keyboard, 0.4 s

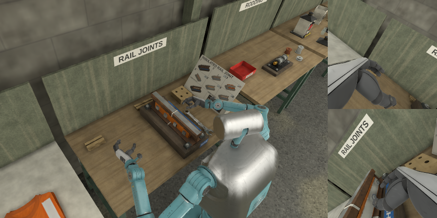R 248 1180 1126, -86 14 -48, -47 11 87, 22, tips 15 21 124, 15 72 125, 6 43 74. L -119 1148 765, 16 26 95, 99 0 -17, 72, tips 15 -3 125, 24 -90 125, 6 -90 125. Base. Camera 1329, 6 74 67, 100 -8 0

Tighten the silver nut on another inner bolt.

R> d25 f4 s38 i4 e1 j5
